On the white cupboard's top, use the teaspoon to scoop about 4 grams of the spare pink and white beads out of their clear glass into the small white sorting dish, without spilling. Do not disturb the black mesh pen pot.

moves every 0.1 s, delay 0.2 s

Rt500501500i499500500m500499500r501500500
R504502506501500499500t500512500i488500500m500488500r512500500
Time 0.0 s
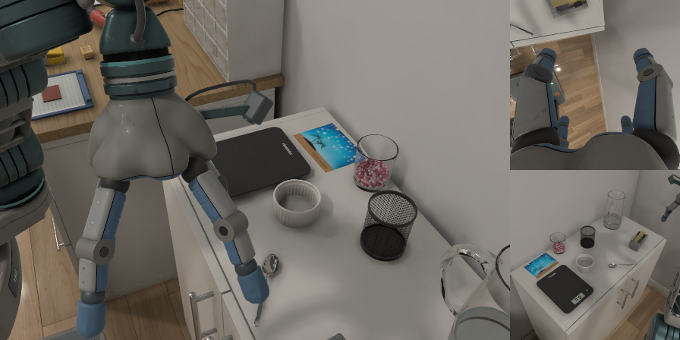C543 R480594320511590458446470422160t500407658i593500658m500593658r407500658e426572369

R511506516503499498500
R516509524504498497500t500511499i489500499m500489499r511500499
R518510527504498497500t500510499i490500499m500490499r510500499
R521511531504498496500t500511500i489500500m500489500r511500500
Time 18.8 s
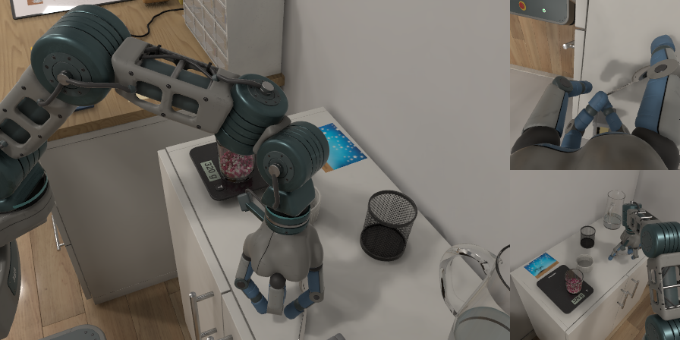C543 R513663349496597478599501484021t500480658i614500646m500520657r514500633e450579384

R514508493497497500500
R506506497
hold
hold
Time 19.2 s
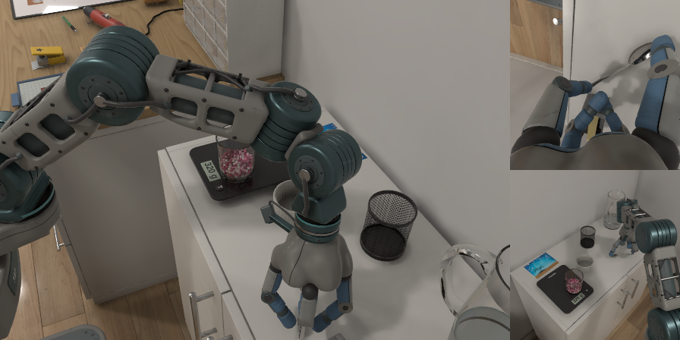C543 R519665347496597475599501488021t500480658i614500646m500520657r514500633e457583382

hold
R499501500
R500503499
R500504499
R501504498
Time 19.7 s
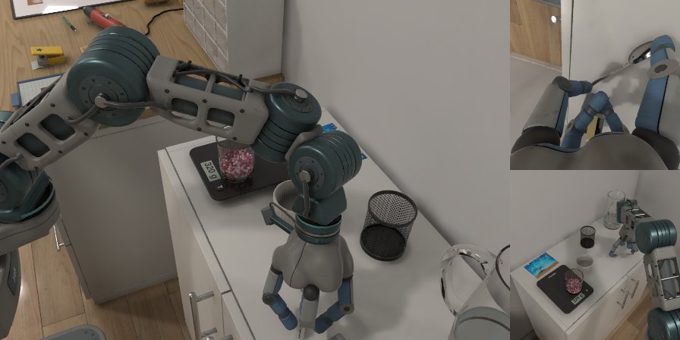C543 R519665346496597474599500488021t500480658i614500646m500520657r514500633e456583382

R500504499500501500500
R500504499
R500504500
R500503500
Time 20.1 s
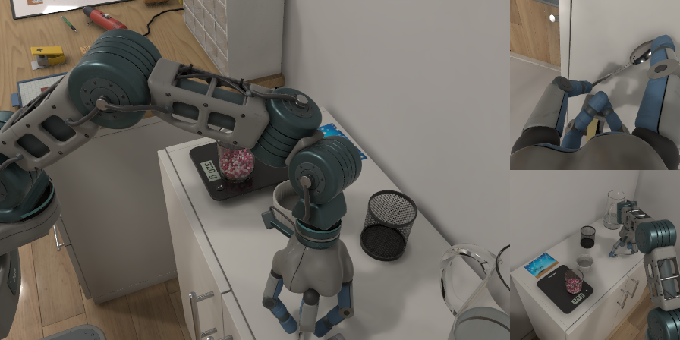C543 R519667346496597475599501487021t500480658i614500646m500520657r514500633e457584382

R500503500
R500503500i499500501
R500503500
R500503500
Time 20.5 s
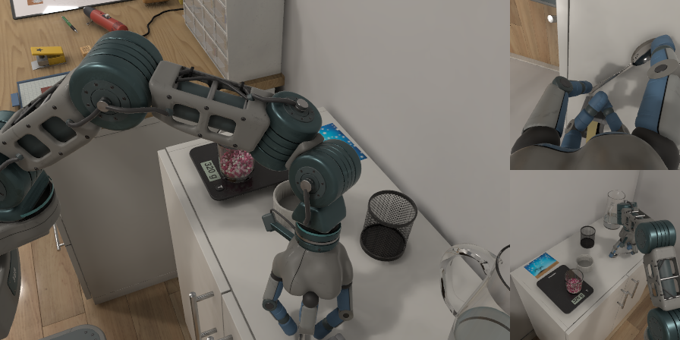C543 R519668346496597475599501487021t500480658i614500645m500520657r514500633e457585382

R500504500i498500502
R500504500i497500502e500505503
R500500500i497500502e500500501
hold
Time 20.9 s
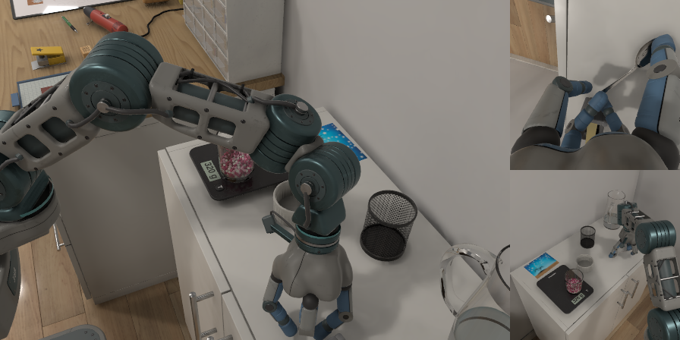C543 R519669346496597476599500487021t500480658i615500645m500520657r514500633e457585381

Ri498500501
hold
hold
hold
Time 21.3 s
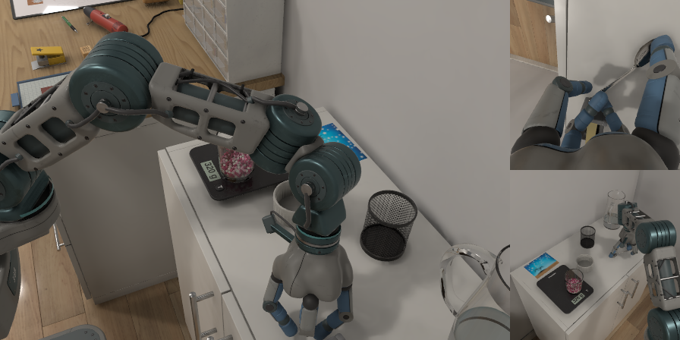C543 R519669346496597475599500487021t500480658i614500646m500520657r514500633e457585381

hold
R500502503500500500500
R501504507502500500500
R501505510503500499500i498500501
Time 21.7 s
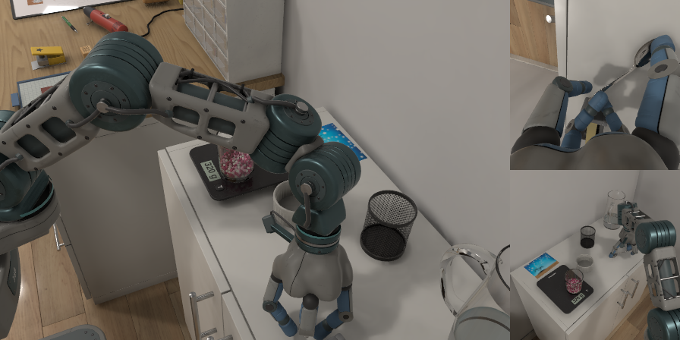C543 R519669346496597475599500487021t500480658i614500646m500520657r514500633e457585381

R501505510503500499500
R501505510503499499500
R501505507503500500500
R501503504
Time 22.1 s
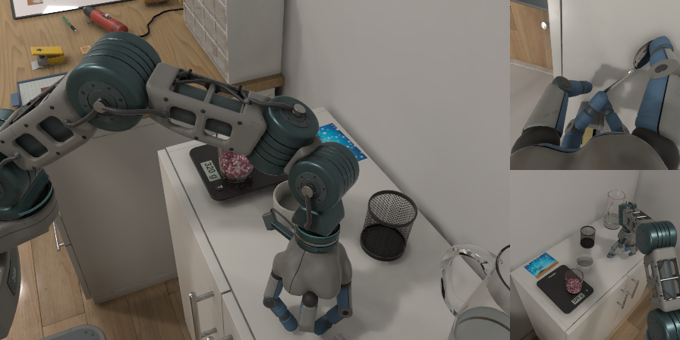C543 R519671350498598481599500487021t500480658i612500647m500520657r514500633e456585381

hold
R500501501
hold
hold
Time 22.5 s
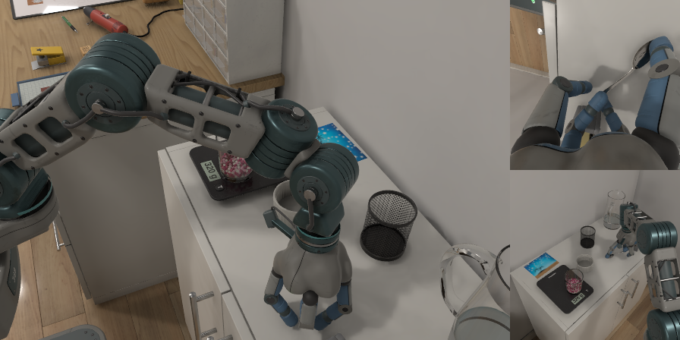C543 R519671351497599483599500487021t500480658i612500646m500520657r514500633e456585381

Rt500504501m500497500
hold
Rt500504501m500497500
Rt500506499m500497500
Rt500507499m500497500
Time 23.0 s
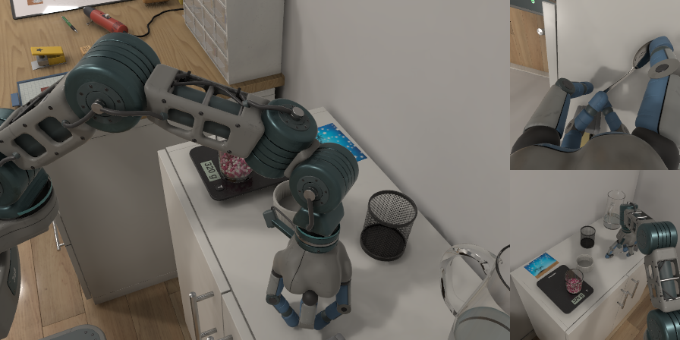C543 R519671351497599483599500487014t500484659i612500647m500517657r514500633e456585381

Rt500507498m500497500
Rm500497500
Rm500497500
Rm500496500
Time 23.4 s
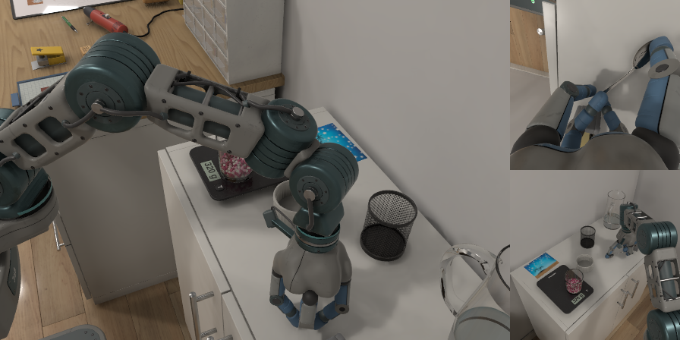C543 R519671351497599483599500487002t500492657i612500647m500513658r514500633e456585381

Rm500496499
Rm500495499
hold
hold
R500501500502500500500m500498499
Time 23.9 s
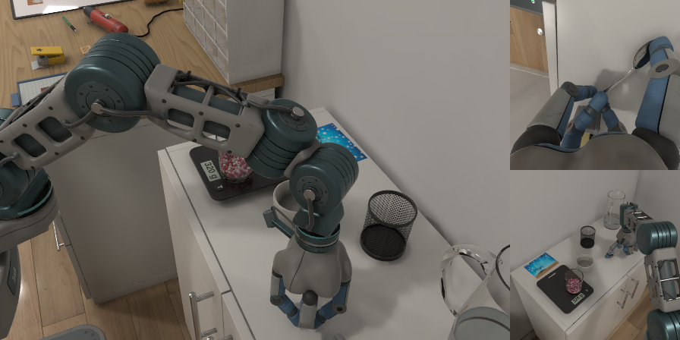C543 R519671351497599483599500487000t500492657i612500646m500510657r514500633e456585381

R500501500505500499500
R500501498509500498500
R500500499513499498500
R500499498516500498500
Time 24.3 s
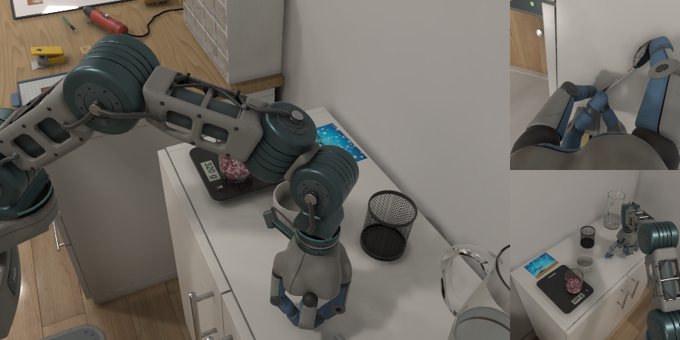C543 R520672352499599490599500487000t500492657i612500647m500509657r514500633e455585378

R500499497517500498500
R499499497517500497500
R499500498516500498500
R499500498512500498500
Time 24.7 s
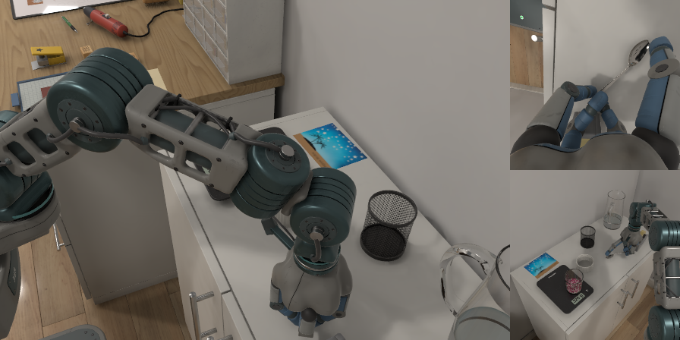C543 R520671351501600509599500487000t500492657i612500647m500509657r514500633e454585366

R500500499509500499500
R500499500505500499500
hold
hold
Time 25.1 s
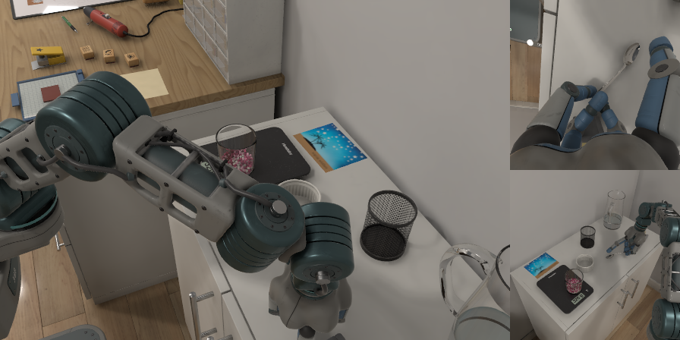C543 R519671352503597524599500487000t500492657i612500647m500509657r514500633e455586358

hold
Ri494500504
Ri493500505
Ri493500504
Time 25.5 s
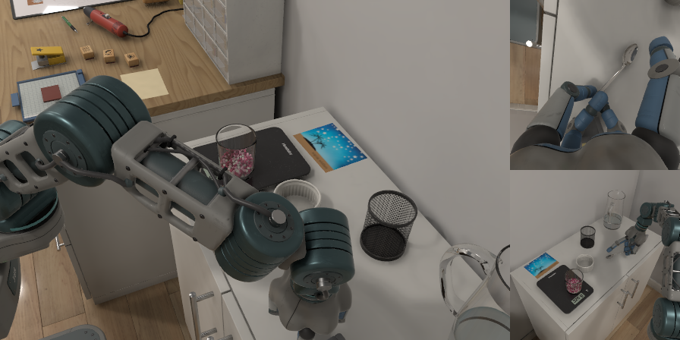C543 R520671351503597525599500487000t500492657i611500647m500509657r514500633e455585358

Ri492500504
Ri492500504
Ri492500504
Ri492500504
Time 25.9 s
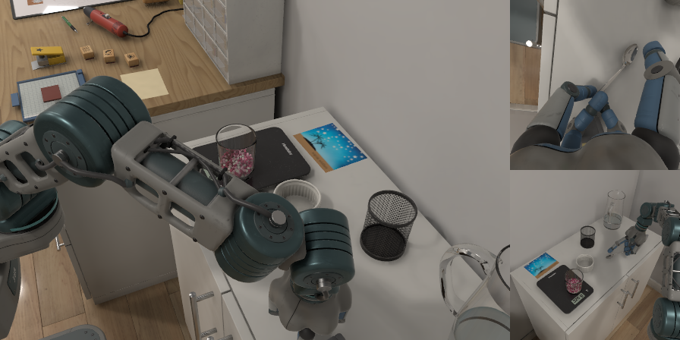C543 R519671351503597525599500487000t500492657i602500653m500509657r514500633e455585358

Ri492500503
Ri492500503
Ri492500503
Ri492500503
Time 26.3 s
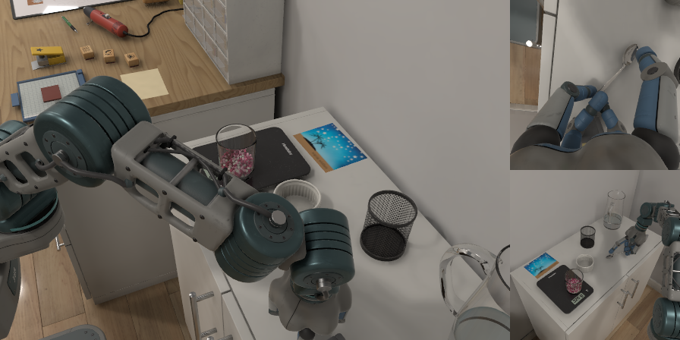C543 R519671351503597525599500487000t500492657i593500657m500509657r514500633e455585358

Ri492500503
Ri492500502
Ri501500499r496500505
Ri492500502
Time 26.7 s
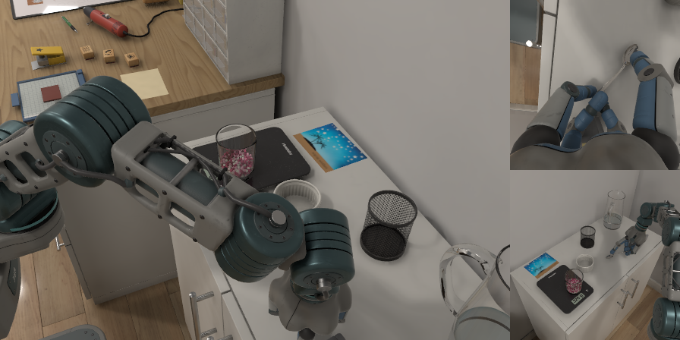C543 R520671351503597525599500487000t500492657i584500660m500509657r514500633e455585358

Ri492500502
Rr497500504
Ri492500502r497500504
Ri493500501r495500504
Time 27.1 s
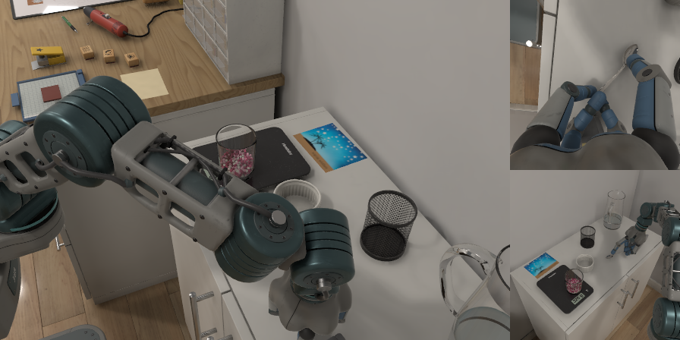C543 R520671351503597525599500487000t500491657i576500662m500509657r511500638e455585358

Rr494500505
Ri496500500m500497498r494500505
Rt500502499i496500500
Rt500503499m500495497r497500503
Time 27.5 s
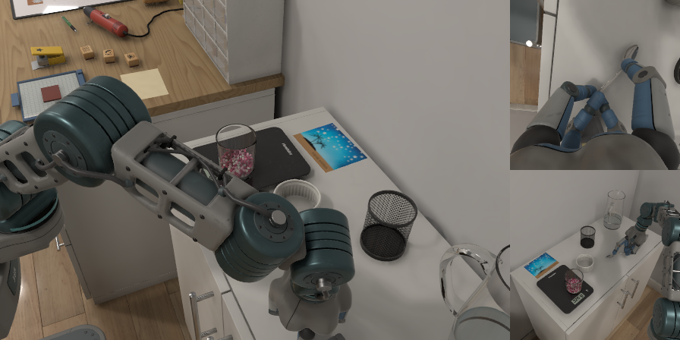C543 R520671351503597525599500487000t500491657i570500663m500509657r508500641e455585358

Rt500504498i496500500m500494497r498500503
Rt500505498m500493496r499500502
hold
hold
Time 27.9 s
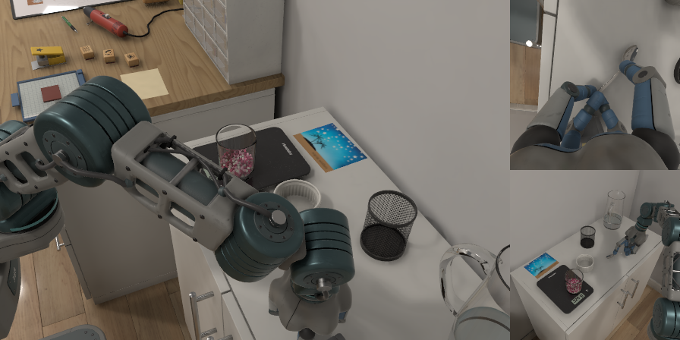C543 R520671351503597525599500487000t500491657i567500662m500509657r509500641e455585358

R500496500e500497500
R500488500e500489500
R500479500e500482500
R500473500e499477499
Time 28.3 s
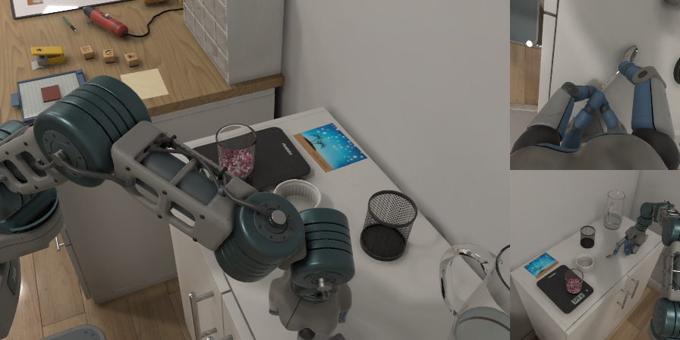C543 R519669351503597525599500487000t500492657i566500662m500509657r509500641e455584358

R500477500e500480499
R500481500e500481500
R500482501e501481500
R500481500e500480500
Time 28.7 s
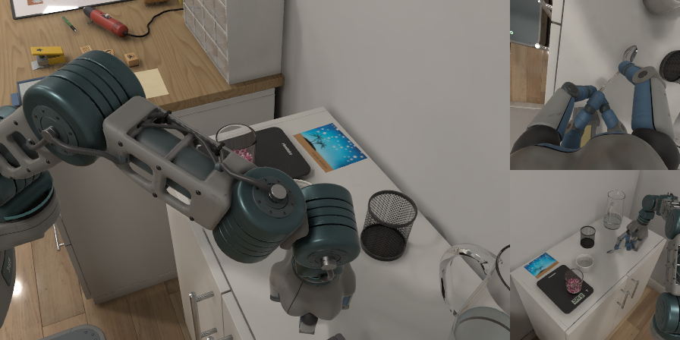C543 R519660351503597525599500487000t500492657i566500662m500509657r509500641e455575357

R500480500e500480500
R500481500e501481500
R500486500e501482500
Re501490500
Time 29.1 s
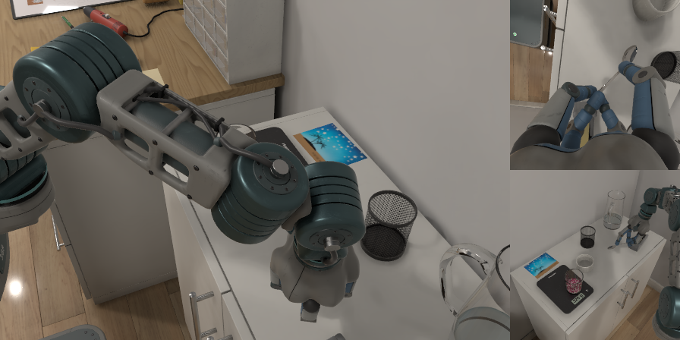C543 R520652351503597525599500487000t500492657i566500662m500509657r509500641e455567358

R500498500
hold
hold
hold
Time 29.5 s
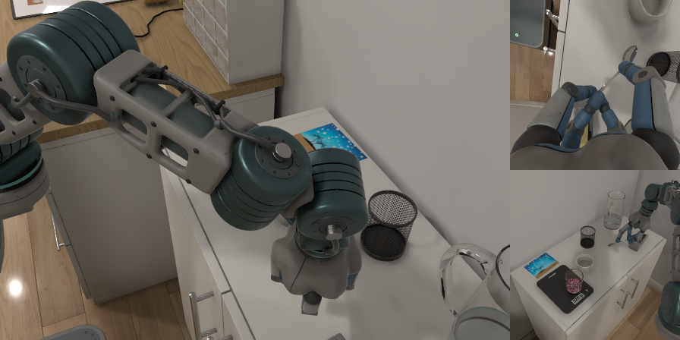C543 R520650351503597525599500487000t500492657i566500662m500509657r509500641e455564358

R500499499
R500492499498499498500
R499484499496498495500
R498472501492497491500
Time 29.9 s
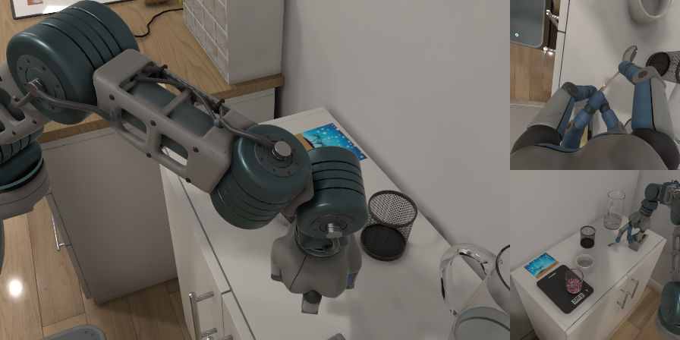C543 R520648351505597523599498488000t500492657i566500662m500509657r509500641e454563358

R496465504489496489500
R489466519488497491500
R481473535487498495500
R476482546488499499500
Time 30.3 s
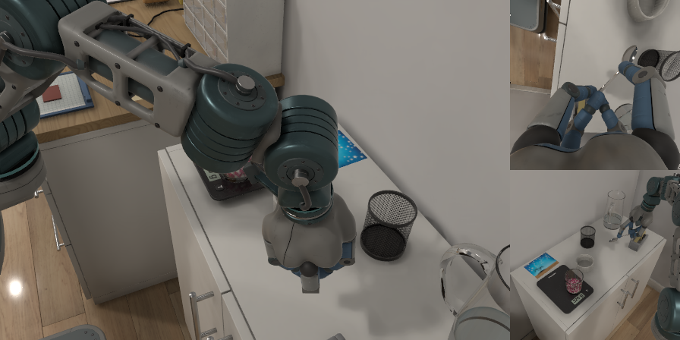C543 R518636353516598512599484493000t500492657i566500662m500509657r509500641e443554371

R474489550489500501500
R475493551490501502500
R475494552491502502500
R475494552491501502500
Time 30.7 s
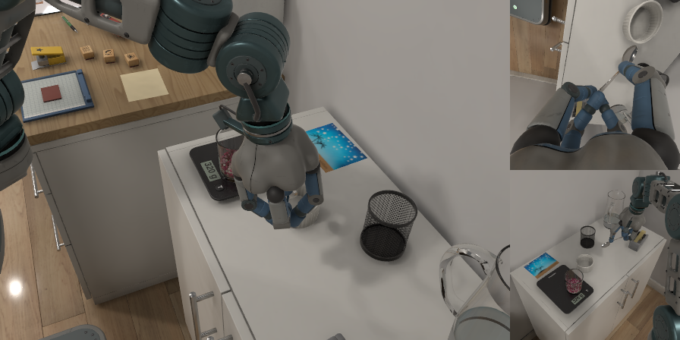C543 R507630375517598495598483496000t500492657i566500662m500509657r509500641e429547391

R474494551491501502500
R475493551491501502500e479500535
R475493551491501502500
R476494549491501502500
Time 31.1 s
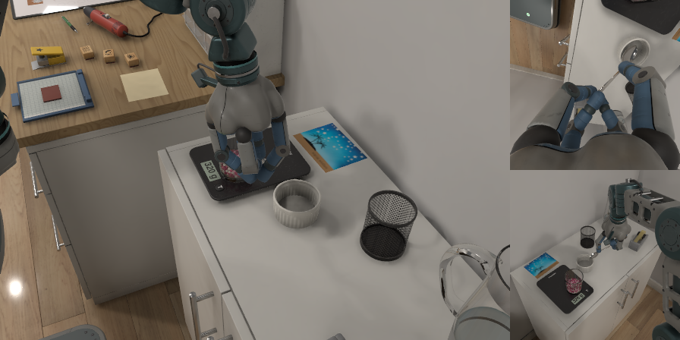C543 R497628393515598484599484497000t500492657i566500662m500509657r509500641e419545405

R479495543492501502500
R484496534494501502500t500500499i497500500m500498499r497500503
R488498524496501501500m500496499
R494499513t500501498i496500500m500495498r496500504
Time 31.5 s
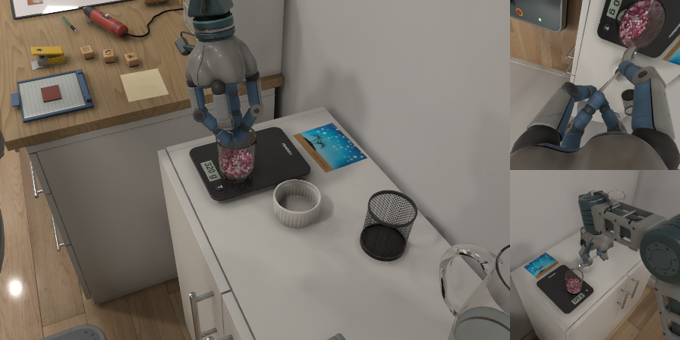C543 R488626411513596473599486497000t500492657i566500662m500509657r509500641e414546416

R498499504499500500500t500503498m500493497r495500505
R500500500t500504498r494500505
Rt500506498i498500500
R500500500500500501500
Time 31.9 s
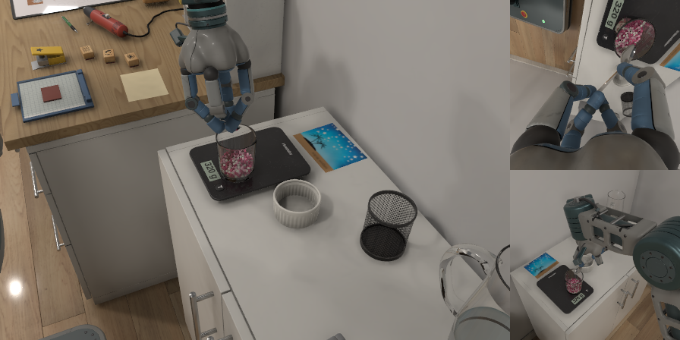C543 R487625414513595471599485497000t500491657i563500662m500509657r509500642e413546418

hold
hold
R501508502497500500500
R503516505495500501500
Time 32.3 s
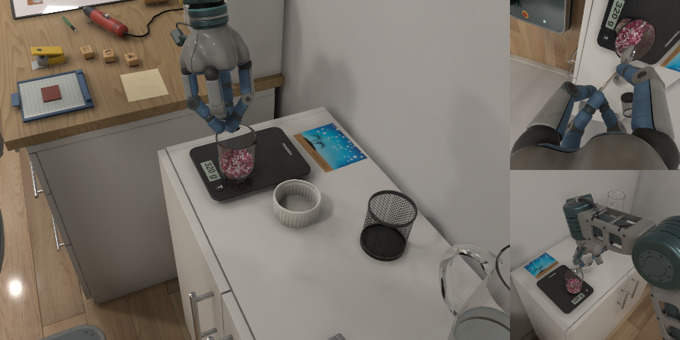C543 R487625414512595471599486497000t500491657i562500662m500509658r509500642e414546419

R504523509492500502500
R505525510490500502500
R503524511489500502500
R502521511489500502500
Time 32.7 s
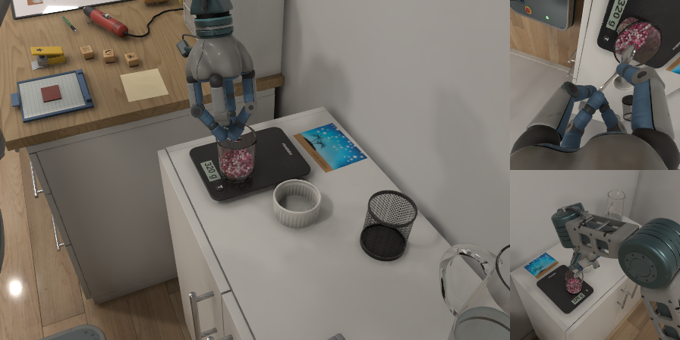C543 R488635417510591460599489498000t500491657i562500662m500509658r509500642e420552425

R502517510491499501500
R502514509493499501500
R501512509495500500500
R502512510
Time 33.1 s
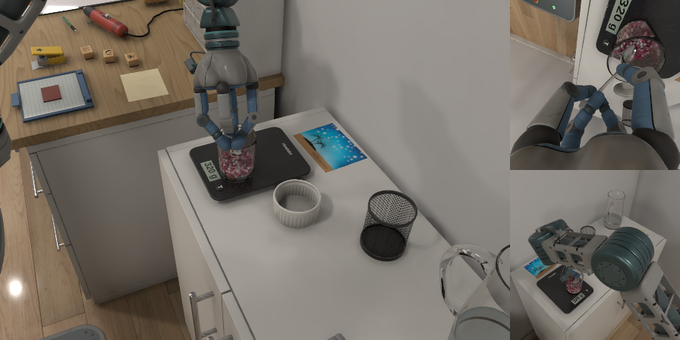C543 R489641421508586450600490500000t500491657i562500662m500509658r509500642e427560433

R502510508501500500500
R501508505504500499500
R501506502508500498500
R500504500511500498500e486489486
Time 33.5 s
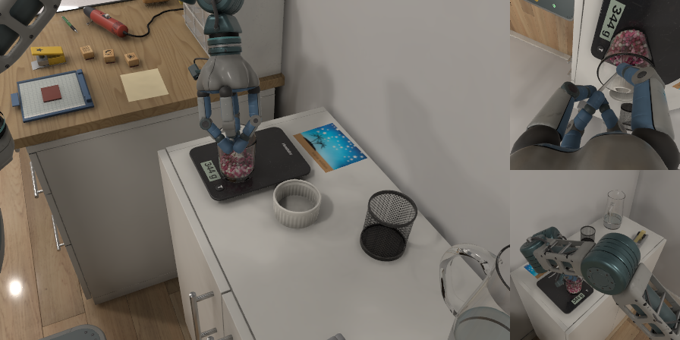C543 R490646424509587451599489500000t500491657i562500662m500509658r509500642e428563435

R499500496513500498500
R498497493514500498500
R498496491515500497500
R499497490516500497500
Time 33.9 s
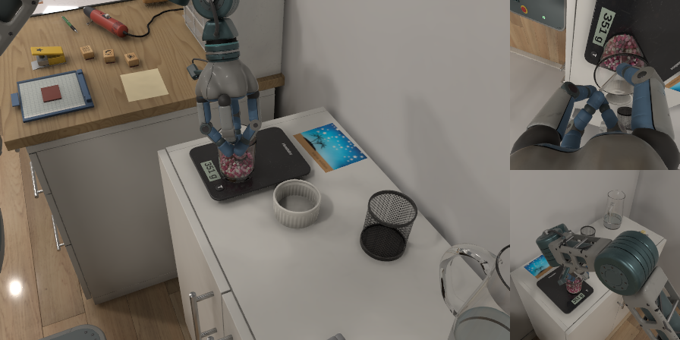C543 R490646423511593465599487498000t500491657i562500662m500509658r509500642e422557428

R498498490516500497500
R498499490516499497500
R498500491517499497500
R499501491517500497500
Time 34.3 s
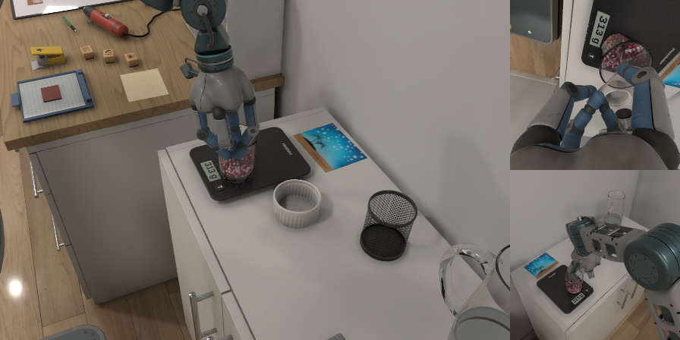C543 R489646419516598488598483495000t500491657i562500662m500509658r509500642e416550417

R499502491518500497500
R499503491519500497500
R498503491519500497500
R499504492519499497500
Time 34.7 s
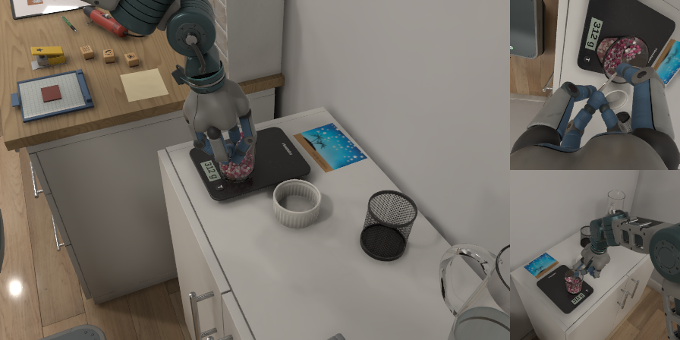C543 R488647416521597513598481490000t500492657i562500662m500509658r508500642e413547407

R499504493519499497500
R499504494519500497500
R499504494519500497500
R500504495517499497500
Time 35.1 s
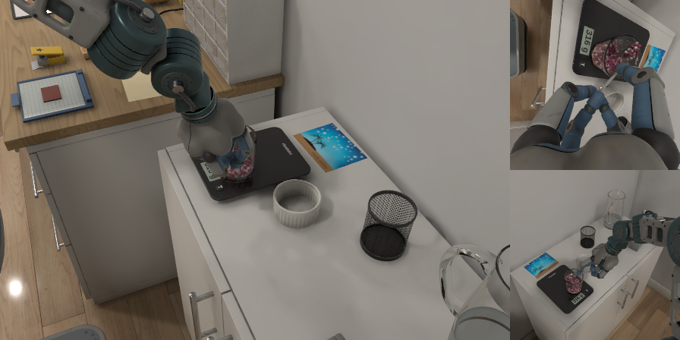C543 R488648415524590535597480485000t500492657i562500662m500509658r508500642e416547397

R500504495514499498500
R500503497510500498500
hold
R500500499502500500500
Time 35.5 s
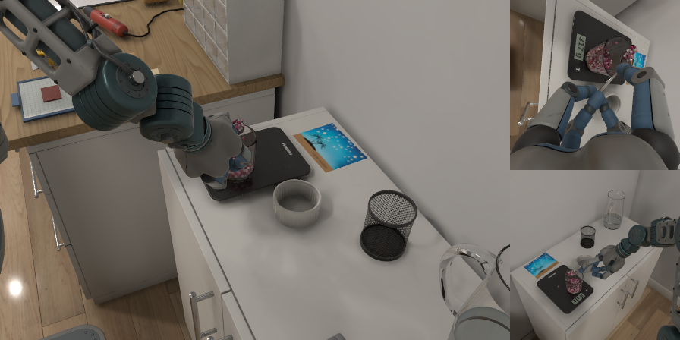C543 R488649413528580553596480481000t500492657i562500662m500509658r508500642e421549388

R500500500
hold
hold
hold
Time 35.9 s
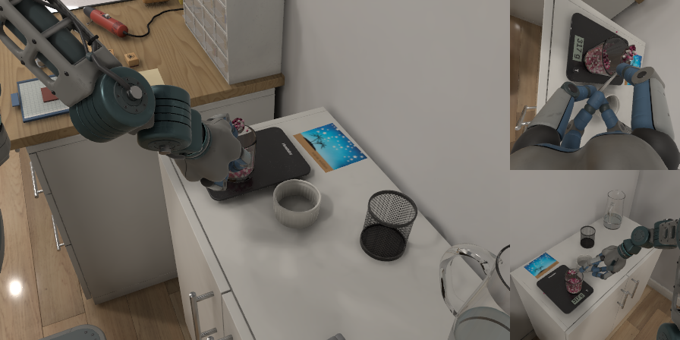C543 R488649414527580554596480481000t500492657i562500662m500509658r508500642e421550387

hold
hold
hold
hold
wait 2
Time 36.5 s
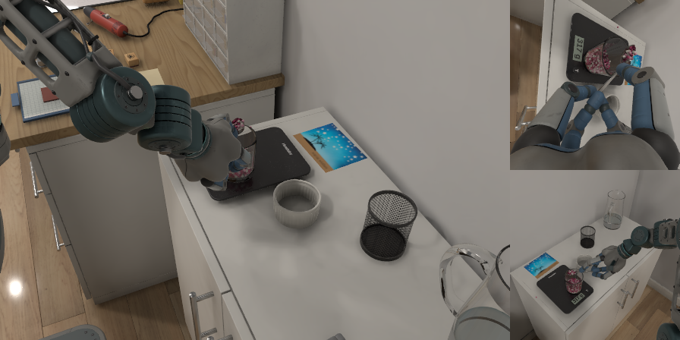C543 R488649414527580554596480481000t500492657i562500662m500509658r508500642e421550387

R503500498
R506500495499501499500e500505499
R510499490499502498500
R512499488500502497500
